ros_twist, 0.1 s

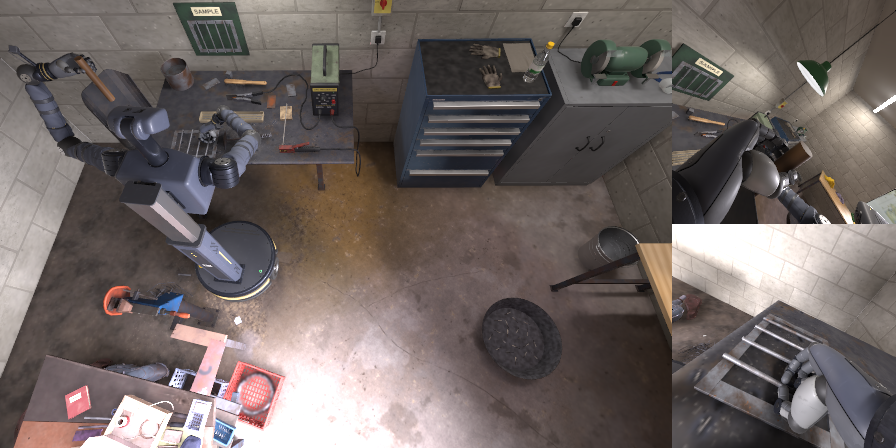R 486 111 803, -31 12 -94, -15 97 17, 0, tips 17 36 107, 19 54 108, 7 44 66, -10 41 59, -22 41 54. L 332 313 1419, -28 -96 0, -96 28 0, 21, tips 15 -28 124, 21 -65 125, 5 -65 125, -13 -64 121, -27 -61 109. Base. Camera -596 -772 2280, 41 6 -91, 12 -99 -1

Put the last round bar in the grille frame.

right_twist: {linear: {x: 0.001, y: -0.001, z: 0.029}, angular: {x: 0.00, y: 0.00, z: 0.00}}
right_gripper: {position: 0.000}
right_thumb: {thumb_x: 0.000, thumb_y: 0.000, thumb_z: 0.000}
right_index: {index_x: 0.000, index_y: 0.000, index_z: 0.000}
right_middle: {middle_x: 0.000, middle_y: 0.000, middle_z: 0.000}
right_ring: {ring_x: 0.000, ring_y: 0.000, ring_z: 0.000}
right_little: {little_x: 0.000, little_y: 0.000, little_z: 0.000}
left_twist: {linear: {x: 0.000, y: 0.000, z: 0.000}, angular: {x: 0.00, y: 0.00, z: 0.00}}
left_gripper: {position: 0.006}
left_thumb: {thumb_x: 0.000, thumb_y: 0.000, thumb_z: 0.000}
left_index: {index_x: 0.000, index_y: 0.000, index_z: 0.000}
left_middle: {middle_x: 0.000, middle_y: 0.000, middle_z: 0.000}
left_ring: {ring_x: 0.000, ring_y: 0.000, ring_z: 0.000}
left_little: {little_x: 0.000, little_y: 0.000, little_z: 0.000}
cmd_vel: {linear: {x: 0.000, y: 0.000}, angular: {z: 0.00}}
